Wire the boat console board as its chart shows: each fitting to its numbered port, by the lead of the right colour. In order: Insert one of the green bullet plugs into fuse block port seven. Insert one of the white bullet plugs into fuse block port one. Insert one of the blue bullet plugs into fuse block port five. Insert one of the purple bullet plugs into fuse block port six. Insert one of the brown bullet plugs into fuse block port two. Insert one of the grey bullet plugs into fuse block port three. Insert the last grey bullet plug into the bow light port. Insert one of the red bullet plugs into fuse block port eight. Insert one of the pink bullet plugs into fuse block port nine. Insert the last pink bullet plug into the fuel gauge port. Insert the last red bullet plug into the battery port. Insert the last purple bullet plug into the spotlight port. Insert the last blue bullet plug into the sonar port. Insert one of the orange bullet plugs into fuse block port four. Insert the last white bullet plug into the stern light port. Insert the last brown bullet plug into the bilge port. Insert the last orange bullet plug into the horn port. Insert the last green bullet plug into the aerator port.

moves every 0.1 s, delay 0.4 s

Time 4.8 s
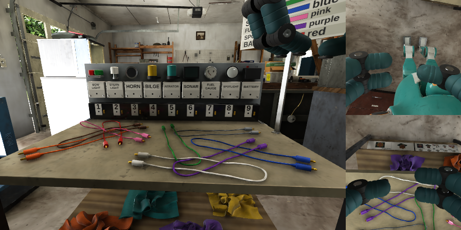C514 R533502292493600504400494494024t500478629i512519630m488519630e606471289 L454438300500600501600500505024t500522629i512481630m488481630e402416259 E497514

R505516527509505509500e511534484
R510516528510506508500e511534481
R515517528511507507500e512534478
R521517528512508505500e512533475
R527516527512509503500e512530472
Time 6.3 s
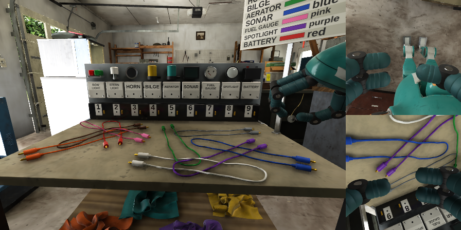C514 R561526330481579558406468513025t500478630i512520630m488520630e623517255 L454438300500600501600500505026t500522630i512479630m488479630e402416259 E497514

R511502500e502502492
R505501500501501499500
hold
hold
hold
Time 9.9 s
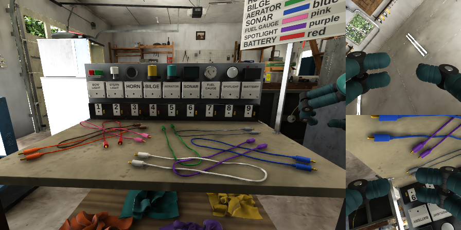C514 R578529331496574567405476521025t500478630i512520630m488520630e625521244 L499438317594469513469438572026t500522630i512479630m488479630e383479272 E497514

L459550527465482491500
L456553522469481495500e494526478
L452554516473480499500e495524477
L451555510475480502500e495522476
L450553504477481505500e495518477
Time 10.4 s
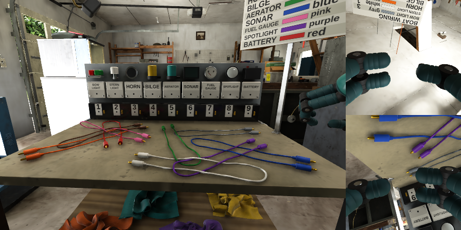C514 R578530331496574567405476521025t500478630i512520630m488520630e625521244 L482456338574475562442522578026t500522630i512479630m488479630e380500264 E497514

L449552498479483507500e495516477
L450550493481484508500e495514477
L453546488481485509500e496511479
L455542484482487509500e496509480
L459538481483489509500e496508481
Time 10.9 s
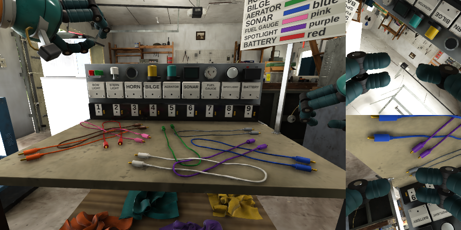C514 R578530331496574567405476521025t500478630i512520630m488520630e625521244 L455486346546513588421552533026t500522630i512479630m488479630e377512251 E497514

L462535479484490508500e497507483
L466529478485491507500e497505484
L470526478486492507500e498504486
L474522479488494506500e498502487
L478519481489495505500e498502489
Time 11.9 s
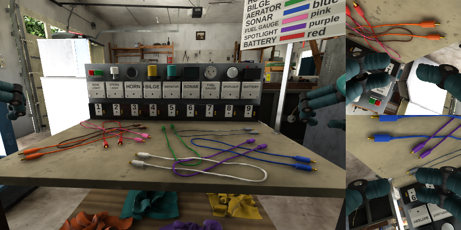C514 R578530331496574567405476521025t500478630i512520630m488520630e625521244 L413526326502569573408530474026t500522630i512479630m488479630e373520231 E497514

hold
hold
hold
E497498
E480484
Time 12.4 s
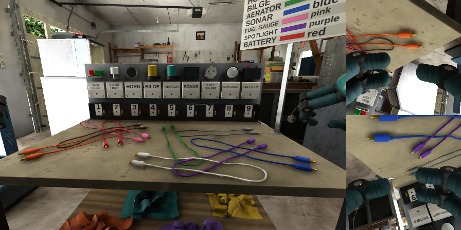C514 R578530331496574567405476521025t500478630i512520630m488520630e625521244 L408529322496574567408525468026t500522630i512479630m488479630e372521228 E497514

E455463
E436448
E437449
hold
hold
hold
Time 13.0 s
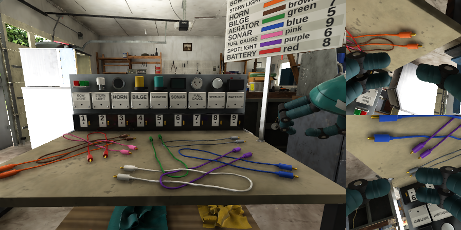C509 R566532340489574566404476511025t500478630i512520630m488520630e623523258 L398532312489574566412524458026t500522630i512479630m488479630e373523215 E491509

hold
hold
hold
hold
E503504
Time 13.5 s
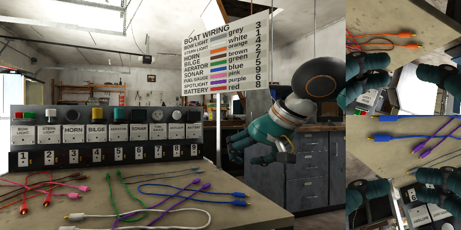C500 R544535351477574563403476493025t500478630i512520630m488520630e615526281 L385535293477574563421524443026t500522630i512479630m488479630e377526193 E480500

E517524
E538554
E558583
E568597
E561588
E541559
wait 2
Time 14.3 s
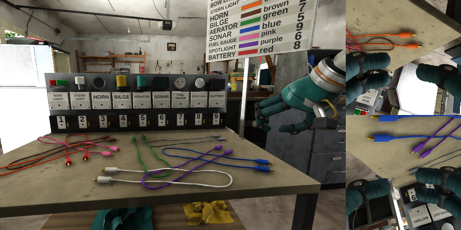C514 R564530340488574566403476509025t500478630i512520630m488520630e622521259 L397529309488574566413524457026t500522630i512479630m488479630e373521212 E489514

hold
hold
hold
hold
hold
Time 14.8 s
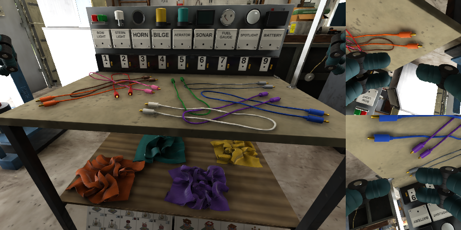C528 R584523326500574567407476526025t500478630i512520630m488520630e626514236 L414523326500574567407524473026t500522630i512479630m488479630e373514234 E500529

B506502498
B519505494
B533508489
B545511485
B553514482
B557515481
B557514481
B554513482
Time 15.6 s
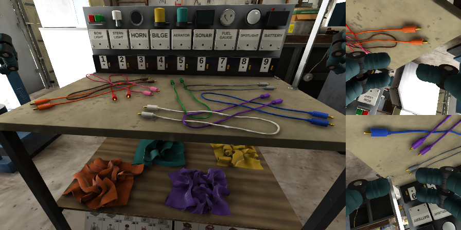C528 R584523326500574567407476526025t500478630i512520630m488520630e626515236 L414523326500574567407524473026t500522630i512479630m488479630e373514235 E500529

B547512484
B536510488
B523506492
B509502497
hold
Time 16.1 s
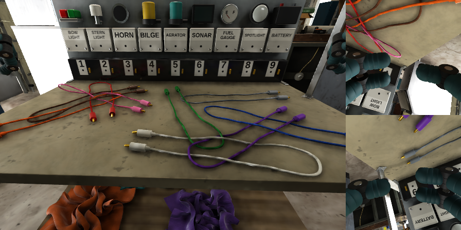C529 R584523326500574567407476526025t500478630i512520630m488520630e626514235 L414523326500574567407524473026t500522630i512479630m488479630e373514234 E500529

hold
hold
hold
hold
hold
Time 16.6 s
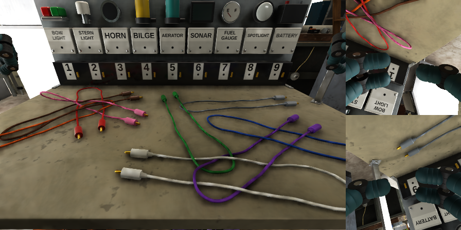C529 R584523326500574567407476527025t500478630i512520630m488520630e626514236 L414523326500574567407524473026t500522630i512479630m488479630e373514235 E500529

hold
B500498500
B501493500
B502485500
B503477500
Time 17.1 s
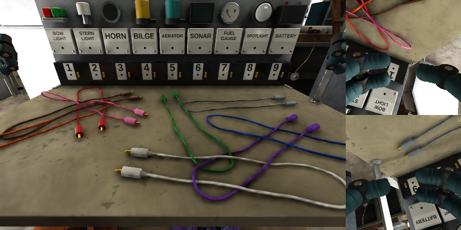C529 R584523326500574567407476526025t500478630i512520630m488520630e626514236 L414523326500574567407524473026t500522630i512479630m488479630e373514235 E500529

B504472500
B504469500
B504469500
B504470500
B504474500
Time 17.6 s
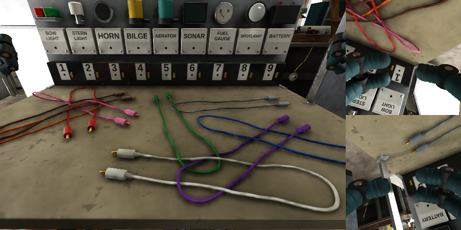C529 R584523326500574567407476527025t500478630i512520630m488520630e625514236 L414523326500574567407525473026t500522630i512479630m488479630e371514234 E500529

B503480500
B502487500
hold
hold
hold
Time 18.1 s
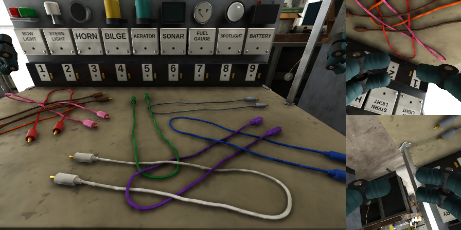C529 R584523326500574567407476526025t500478630i512520630m488520630e625514236 L414523326500574567407524473026t500522630i512479630m488479630e371514234 E500529

L509502504 B500499500
L520504509500499501500
L530507515500497502500
L537509519500495502500
L542511521500494502500
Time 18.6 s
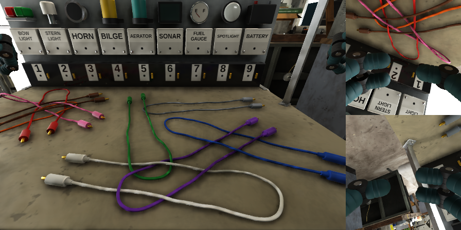C529 R584523326500574567407476526025t500478630i512520630m488520630e626514236 L414523326500574567407524473026t500522630i512479630m488479630e373514235 E500529

L547511522500494502500
L549510523500494502500
L549510524500494502500
L548512523499494502500
L547513522499494502500
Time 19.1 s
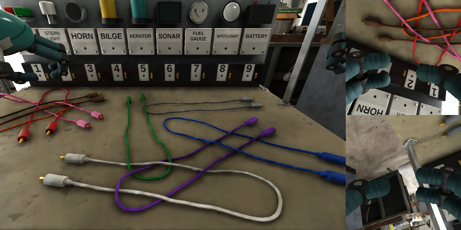C529 R584523326500574567407476527025t500478630i512520630m488520630e626514236 L433528335493574567408522466026t500522630i512479630m488479630e384518252 E500529

L543516521500495502500
L536518518500496502500
L523521511
L511520504
L503513501
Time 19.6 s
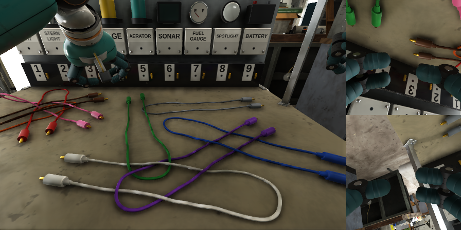C529 R584523326500574567407476527025t500478630i512520630m488520630e626514236 L458534348482574564412518455026t500522630i512479630m488479630e409522273 E500529

L500505500
hold
hold
hold
hold
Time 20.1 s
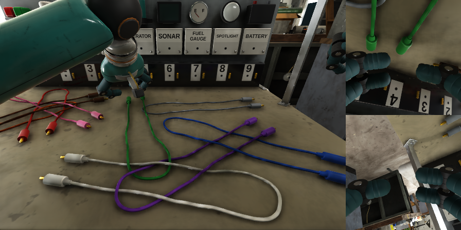C529 R584523326500574567407476527025t500478630i512520630m488520630e626514236 L467543353479574564413516453026t500522630i512479630m488479630e420524276 E500529

L499500500
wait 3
L498508507
L496517513501501500500
L496520511
L498517506
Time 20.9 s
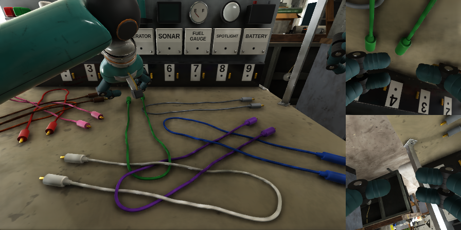C529 R584523326500574567407476526025t500478630i512520630m488520630e626514236 L467543352480574564413516453026t500522630i512479630m488479630e420524276 E500529

L500510502
hold
Li500500501
Lt500496500i500503501m500504500
Lt500495500i500504501
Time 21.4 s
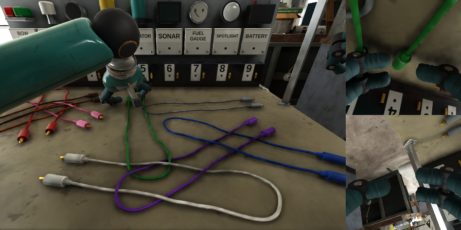C529 R584523326500574567407476526025t500478630i512520630m488520630e626514236 L465551357480574564413517454026t500522630i512479630m488479630e420525275 E500529

Lm500505500
L499503500t500497500i500504501m500505501
Lt500497500i500505500m500504500
Lm500505500
Lt500497500i500505500m500505500
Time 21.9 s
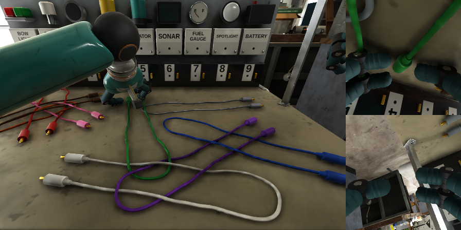C529 R584523326500574567407476526025t500478630i512520630m488520630e626514236 L466551357481573565413518454021t500519630i512480630m488481630e420525274 E500529

Lt500497500i500505500m500505500
Lt500497500m500505500
Lt500496500i500504501m500505500
Lt500499500i500504501m500505500
Lt500502499i500504500m500504500
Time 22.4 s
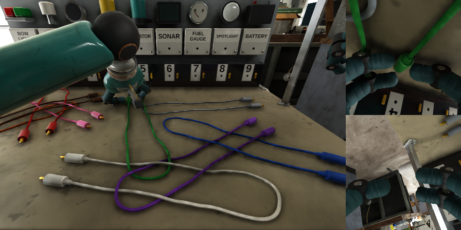C529 R584523326500574567407476526025t500478630i512520630m488520630e626514236 L466551357481574565413518454012t500515630i512484630m488488631e420525275 E500529

Lt500495496i500505498m500504497
Lt500488492i500509495m500508494
Lt500483488i500513492m500511491
Lm500509494
Lt500484489i500517492
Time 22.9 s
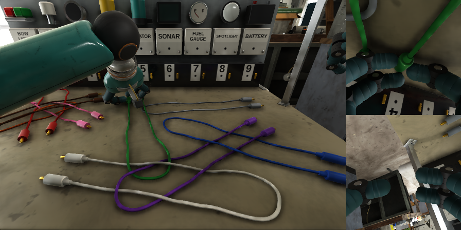C529 R584523326500574567407476526025t500478630i512520630m488520630e626514236 L466550357481573565413518454005t500512630i512487631m488495631e420525275 E500529

L500503500i500518491
Lm500506496
L500503500t500484489
hold
L500502500
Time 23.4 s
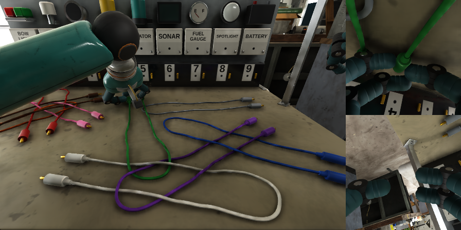C529 R584523326500574567407476526025t500478630i512520630m488520630e626514236 L465550357481574565413518454000t500510628i512485630m488501626e419525275 E500529

hold
L500499500i500519490m500507496
L500495500
L500486501t500485490m500506496
L500479500t500489493i500517492m500503498
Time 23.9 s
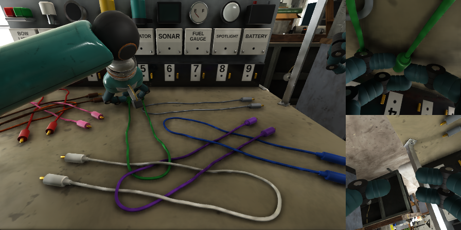C529 R584523326500574567407476526025t500478630i512520630m488520630e626514236 L465550357481574565413517454000t500509629i512485630m488501626e420525275 E500529

L500476500t500493496i500514494m500501500
L500478500i500513494m500500499
L500486500
Lm500500499
hold
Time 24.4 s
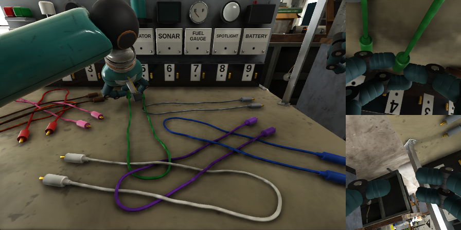C529 R584523326500574567407476526025t500478630i512520630m488520630e626514236 L465545357480574565413517454000t500509629i512485631m488502627e420523276 E500529

hold
hold
hold
hold
L501501500
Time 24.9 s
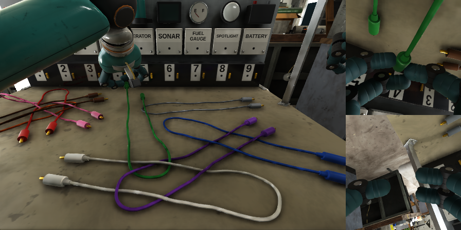C529 R584523326500574567407476526025t500478630i512520630m488520630e626514236 L465539357480574565413517454000t500510630i512485632m488500628e420521278 E500529

hold
hold
hold
L500485498500503500500
L500470496500506500500
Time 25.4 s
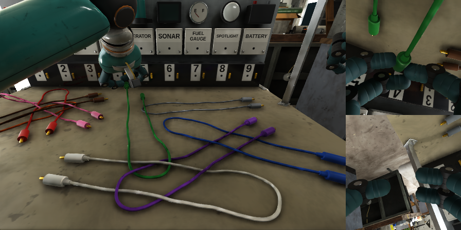C529 R584523326500574567407476526025t500478630i512520630m488520630e626514236 L465539357480574565413517454000t500510630i512485632m488500628e420521278 E500529

L501457493500510500500t500493496i500513493
L502452491501513499500
L502449489505515499500t500492495i500514492m500502499
L502451487508515499500t500490494i500515491m500503498
L503453486510514499500t500492495i500513492m500502499
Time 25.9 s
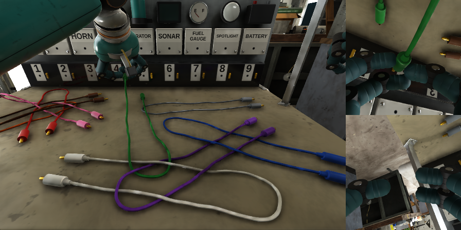C529 R584523326500574567407476526025t500478630i512520630m488520630e626514236 L466531355484574566410517460000t500510630i512485632m488500628e419519279 E500529

L503454486512514498500
L503455485512514497500t500493495m500501499
L503456484511514497500t500491494i500514492m500502498
L503455484511515496500t500493495i500512493m500501499
L503455485511515495500
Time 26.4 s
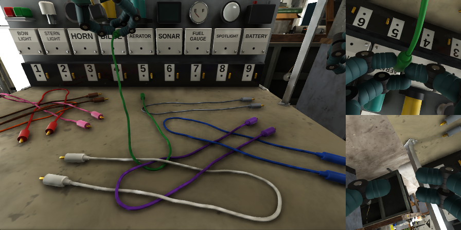C529 R584523326500574567407476526025t500478630i512520630m488520630e626514236 L468504349505564577403522488000t500510631i512486631m488501628e410511281 E500529

L503455485511514495500
L503455485511514494500
L503455485510515493500e493494499
L503455485510515493500t500492495i500512493m500502499e496495500
L503455485510514493500t500493496m500501499e498494501
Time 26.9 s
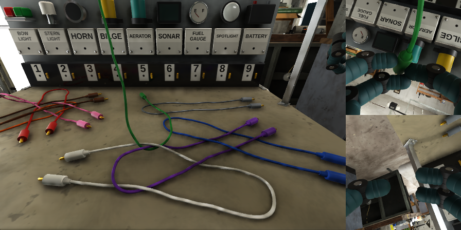C529 R584523326500574567407476526025t500478630i512520630m488520630e626514236 L470479340531545584406528519000t500510630i512486631m488501628e402506280 E500529

L503454486510514492500e499493503
L503454487509515492500e502493505
L503454487508515491500
L503454486508515491500
L503455487507515490500
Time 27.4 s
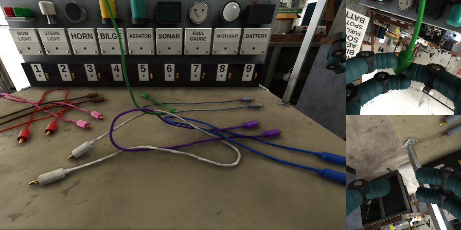C529 R584523326500574567407476526025t500478630i512520630m488520630e626514236 L472454332557524579419532549000t500510630i512486631m488501628e398502280 E500529

L503454488507514490500e513490512
L503454488507514490500e516488514
L504454488506515489500e517487514
L504454488505515489500t500492495m500502499e519485514
L503453487505515489500t500490494i500514492m500503498e521483514
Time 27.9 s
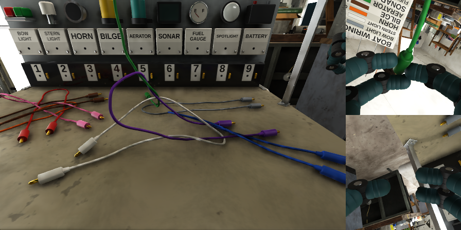C529 R584523326500574567407476526025t500478630i512520630m488520630e626514236 L474428324579502561442535573000t500510631i512487631m488501628e400497284 E500529

L504454487505514489500t500488493i500515491m500504497
L504454488504515488500t500486491i500517490m500506496
L504453488503515488500t500485489i500518488m500507495
L504454488502514488500t500483488i500519487m500508494
L505456488502513489500
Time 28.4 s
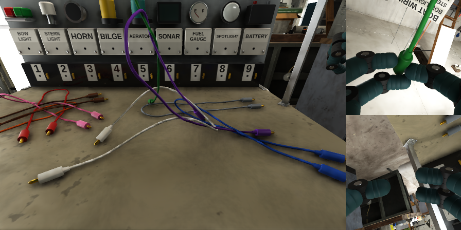C529 R584523326500574567407476526025t500478630i512520630m488520630e626514236 L476403317591480537472535589000t500510631i512486631m488501628e410489291 E500529

L504463490502510491500t500486491i500518489m500506496
L503472492501507493500t500489493i500515491m500503497
L501485496t500492496i500513493m500501499
L500495499
Lt500492495
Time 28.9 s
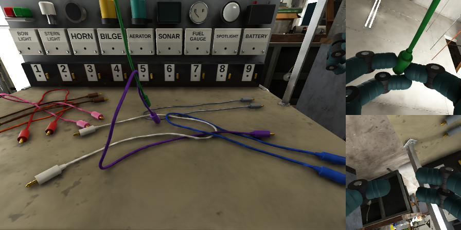C529 R584523326500574567407476527025t500478630i512520630m488520630e626514236 L479378309591460511503533594000t500509631i512486631m488502628e423477298 E500529

hold
hold
hold
hold
hold
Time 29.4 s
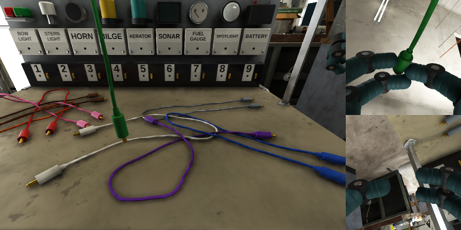C529 R584523326500574567407476526025t500478630i512520630m488520630e626514236 L479372308589456507509532594000t500510631i512486631m488501628e426472299 E500529

hold
hold
hold
hold
hold
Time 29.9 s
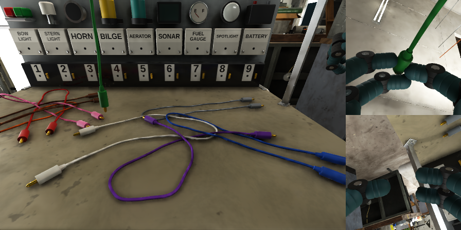C529 R584523326500574567407476526025t500478630i512520630m488520630e626514236 L479372308589456507509532594000t500510631i512486631m488501628e426472299 E500529

hold
hold
hold
hold
hold
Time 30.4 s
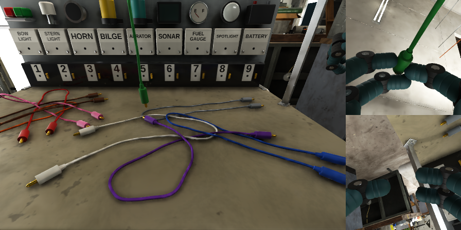C529 R584523326500574567407476526025t500478630i512520630m488520630e626514236 L479372308589456507509532594000t500510631i512486631m488501628e426472299 E500529

hold
hold
hold
hold
hold
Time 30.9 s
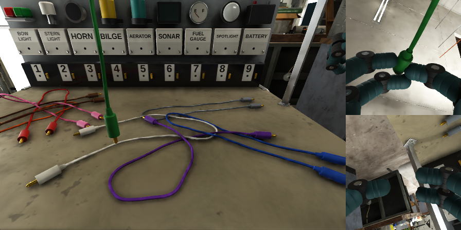C529 R584523326500574567407476526025t500478630i512520630m488520630e626514236 L479372308589456507509532594000t500510631i512486631m488501628e426472299 E500529

hold
hold
hold
hold
hold
